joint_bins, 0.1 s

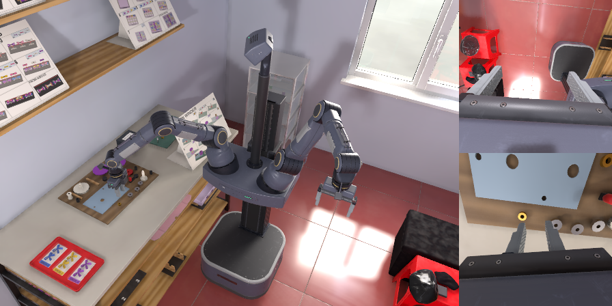R joints 11 49 -49 79 26 51 21, 436 -532 76, -1 0 -100, -98 -19 1, 32. L joints 28 1 2 79 -18 91 -28, 342 464 407, 0 0 -100, 0 -100 0, 110. Torso joints 536. Base. Camera 1375 497 1441, -70 -32 -64, -45 89 4

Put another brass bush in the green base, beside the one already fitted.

128 130 129 123 128 131 132 74 128 128 128 128 128 128 128 255 128 128 128 128
